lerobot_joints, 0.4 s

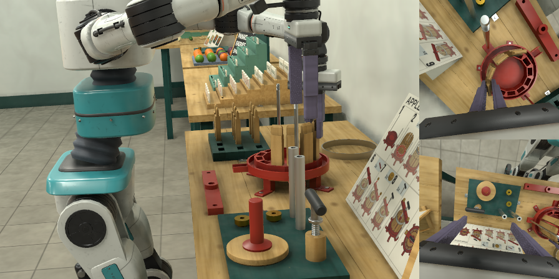R joints 112 67 -97 94 100 -103 27, 450 -400 303, 0 0 -100, -1 100 0, 128. L joints 90 -4 -100 50 -83 83 -65, 551 -28 145, 0 0 -100, -87 48 0, 15. Torso joints 376. Base. Camera 229 -1552 554, 3 97 -26, 100 -4 -5
{"right_j1.pos": 112.2, "right_j2.pos": 66.7, "right_j3.pos": -96.9, "right_j4.pos": 93.6, "right_j5.pos": 99.7, "right_j6.pos": -102.7, "right_j7.pos": 26.9, "right_grip.pos": 100, "left_j1.pos": 90.4, "left_j2.pos": -4.1, "left_j3.pos": -100.0, "left_j4.pos": 49.9, "left_j5.pos": -83.2, "left_j6.pos": 82.5, "left_j7.pos": -65.5, "left_grip.pos": 12, "t1.pos": 376.1, "forward.pos": 0.0, "left.pos": 0.0, "turn_left.pos": 0.0}

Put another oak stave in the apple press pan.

{"right_j1.pos": 112.2, "right_j2.pos": 66.7, "right_j3.pos": -96.9, "right_j4.pos": 93.6, "right_j5.pos": 99.8, "right_j6.pos": -102.7, "right_j7.pos": 27.0, "right_grip.pos": 100, "left_j1.pos": 90.4, "left_j2.pos": -4.0, "left_j3.pos": -100.0, "left_j4.pos": 50.1, "left_j5.pos": -83.2, "left_j6.pos": 82.4, "left_j7.pos": -65.4, "left_grip.pos": 28, "t1.pos": 376.0, "forward.pos": -0.2, "left.pos": 0.0, "turn_left.pos": 0.0}
